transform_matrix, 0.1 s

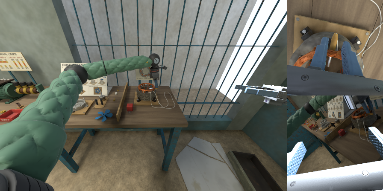R 603 -254 303, 20 98 -7, 93 -21 -29, 110. L 857 156 131, 5 -15 -99, -95 -31 0, 24. Camera 136 37 492, 80 26 -54, 31 -95 1
right matrix: 0.298 0.933 0.200 0.603 0.009 -0.212 0.977 -0.254 0.955 -0.289 -0.072 0.303; gripper: 0.110
left matrix: 0.307 -0.951 0.045 0.857 -0.939 -0.311 -0.151 0.156 0.157 0.004 -0.988 0.131; gripper: 0.024

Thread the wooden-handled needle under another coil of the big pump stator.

right matrix: 0.297 0.934 0.199 0.603 0.008 -0.211 0.977 -0.254 0.955 -0.289 -0.070 0.302
left matrix: 0.301 -0.953 0.040 0.858 -0.943 -0.304 -0.136 0.153 0.141 0.003 -0.990 0.114
